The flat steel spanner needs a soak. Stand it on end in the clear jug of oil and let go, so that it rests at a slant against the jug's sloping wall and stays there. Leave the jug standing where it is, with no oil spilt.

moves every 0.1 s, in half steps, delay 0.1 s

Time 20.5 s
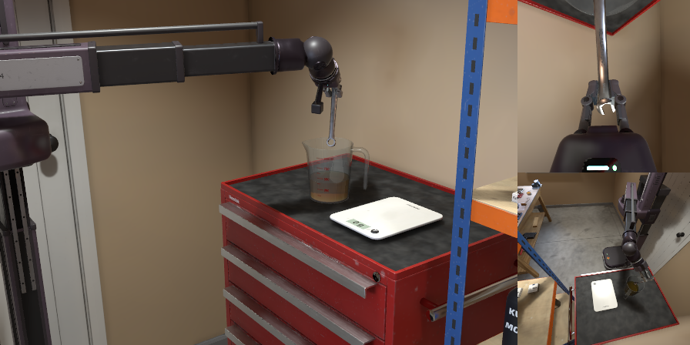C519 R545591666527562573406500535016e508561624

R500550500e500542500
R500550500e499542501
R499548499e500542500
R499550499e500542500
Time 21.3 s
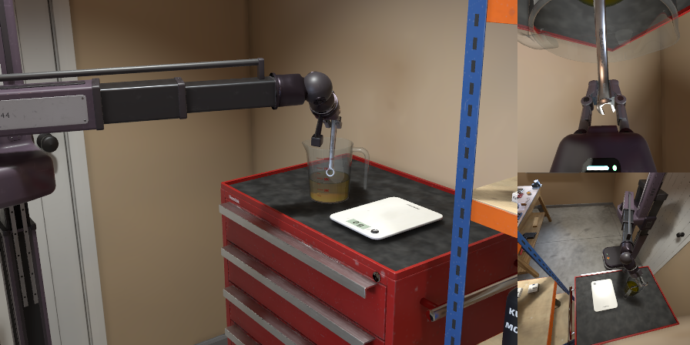C519 R545610666527562573406500535016e508581624

R500542500e500542497
R500530497e498536496
R500516497e498520496
hold
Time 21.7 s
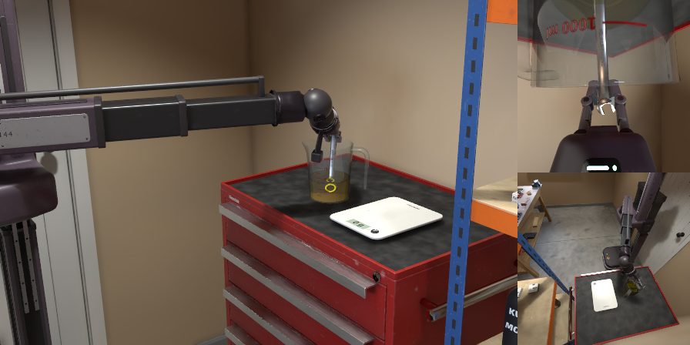C519 R545618666527561574406500535016e507588623

R500498500
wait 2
R500500500
R499504501497500500500
R499506501496500502500
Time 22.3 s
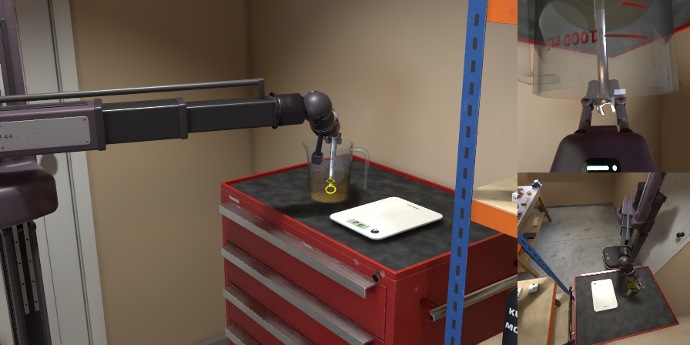C519 R545618666527561574406500535016e507588624

R497508503494500503500
R499508504493500502500
R500508503493500502500
R499508501494500503500
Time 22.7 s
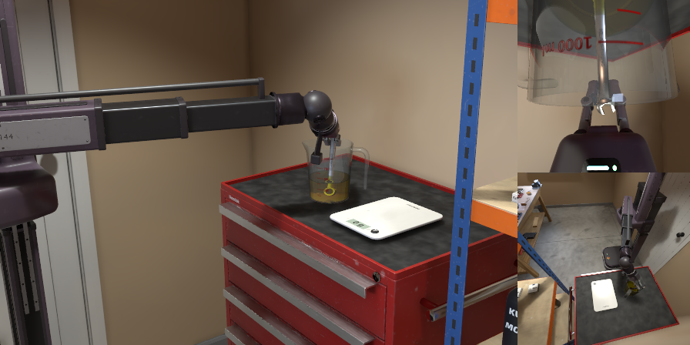C519 R544620667526565571406500535016e508588626

R499508499494500503500
R500508500493500502500
R500500500500500500500
hold
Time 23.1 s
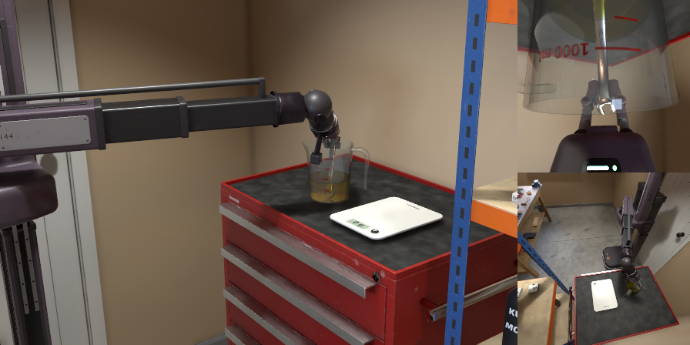C519 R544621667525568568406500534016e508588627

hold
hold
hold
hold
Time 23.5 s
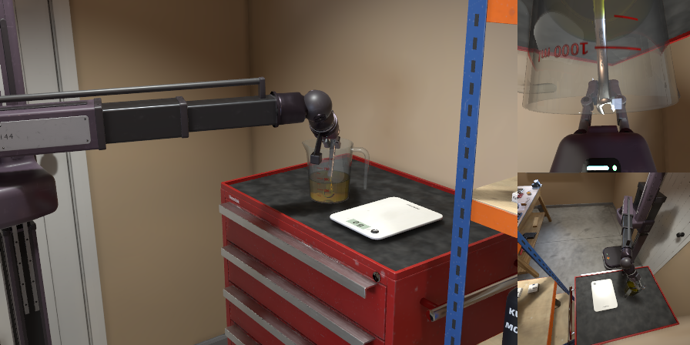C519 R544621667526567569406500535016e508588626

R500498500500500500510
R500500500500500500508
hold
hold
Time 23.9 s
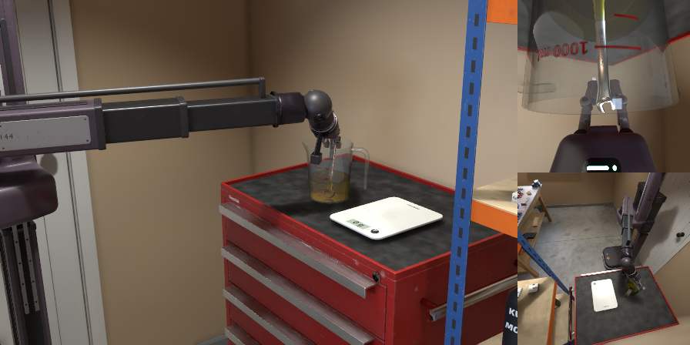C519 R544621667526567569406500535024e508588626

R499500499500500500510
R498498496
R498498490
R497500492
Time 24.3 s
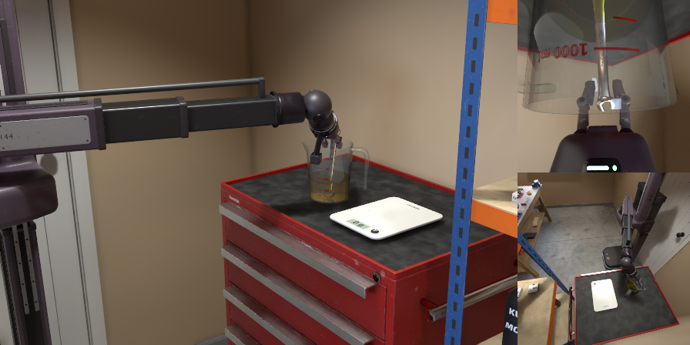C519 R544621666526567570406500535033e508588625

R498500496
hold
hold
R500498500
R500490500e500492500
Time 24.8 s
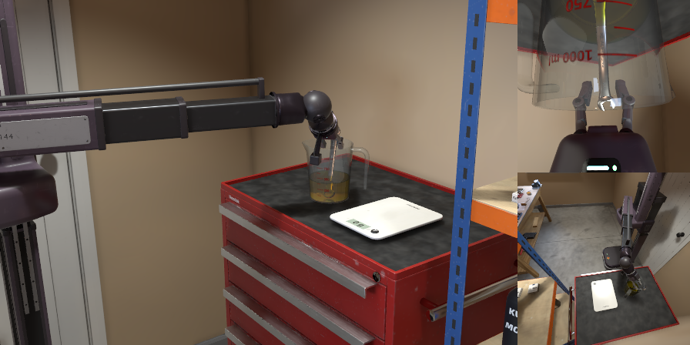C519 R544621665526567569406500535034e508588625

R500476500e500478500
R499462499e499464499
R499450499e497458497
R500442500e497456494
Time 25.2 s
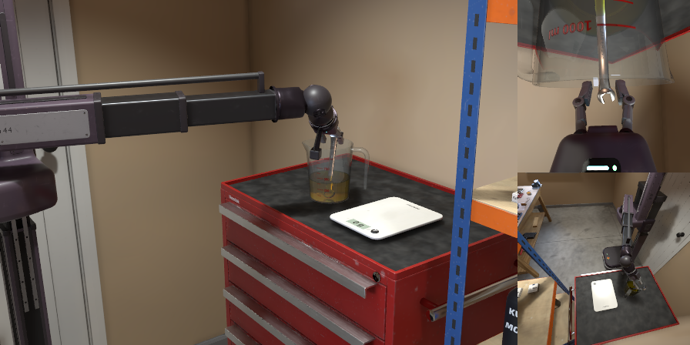C519 R544615665526567570406500535034e507581625

R500444500e498456496
R500446500e499456499
R500448500e500456500
R500450500e500456500
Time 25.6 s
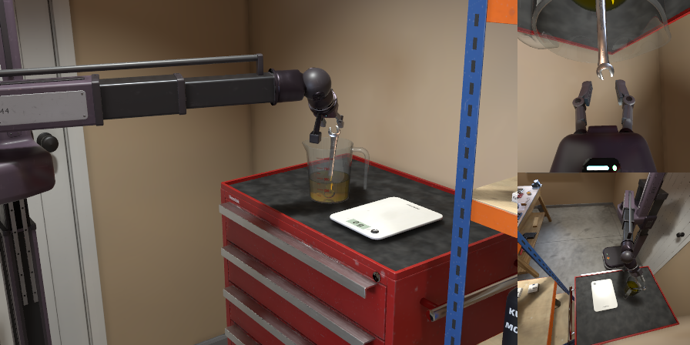C519 R544603665526566571406500535034e507571624

R500450500e500456500
R500448500e500456500
R500452500e500458500
R500464500e502460504
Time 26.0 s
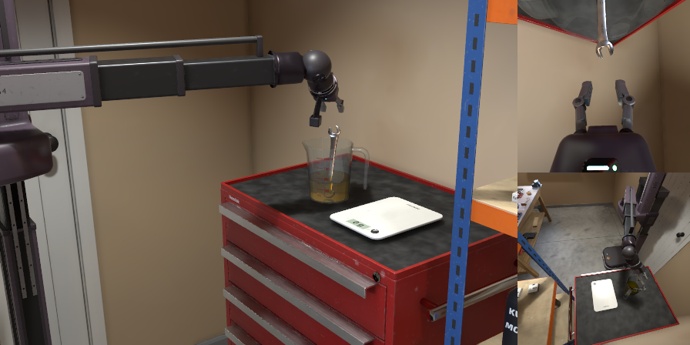C519 R544593665526566570406500535034e507561625

R500480500e502478504
hold
hold
hold
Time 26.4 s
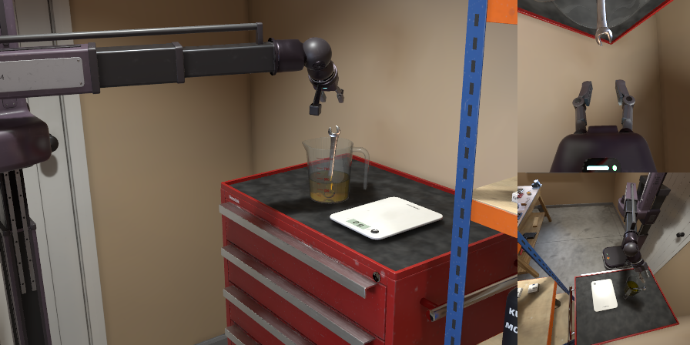C519 R544591665526567569406500535034e507558625

hold
hold
hold
hold
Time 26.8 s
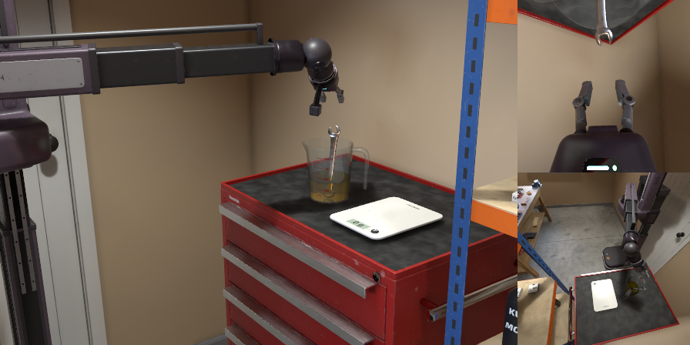C519 R544591665526567569406500535034e507558625

hold
hold
hold
hold
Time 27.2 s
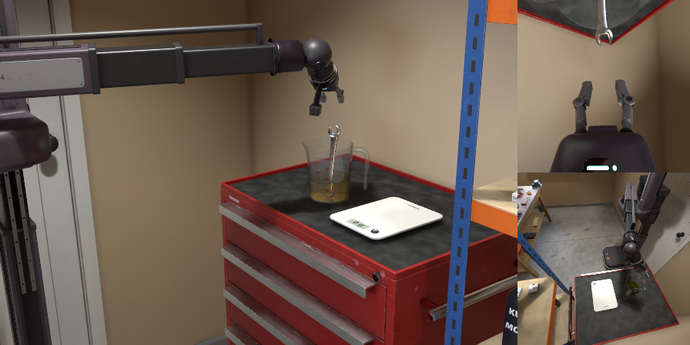C519 R544591665526567569406500535034e507558625

done
